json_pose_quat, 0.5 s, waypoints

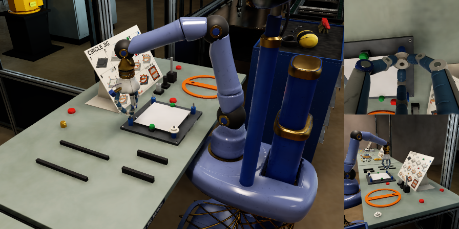R 438 134 85, -1 0 -100, 81 -58 -1, 23, tips 0 -18 146, 18 10 147, -18 10 147. Base. Camera -184 1050 747, 36 -77 -53, -90 -43 0
{"arm": {"position": [0.438, 0.134, 0.085], "rotation": [0.002, -0.889, -0.457, 0.002], "gripper": 0.023, "thumb": [0.000, -0.018, 0.146], "index": [0.018, 0.010, 0.147], "middle": [-0.018, 0.010, 0.147]}, "base": [0.000, 0.000, 0.000]}

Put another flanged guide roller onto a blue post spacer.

{"arm": {"position": [0.438, 0.133, 0.069], "gripper": 0.009, "thumb": [0.000, 0.002, 0.135], "index": [-0.009, -0.005, 0.129], "middle": [0.009, -0.005, 0.129]}}
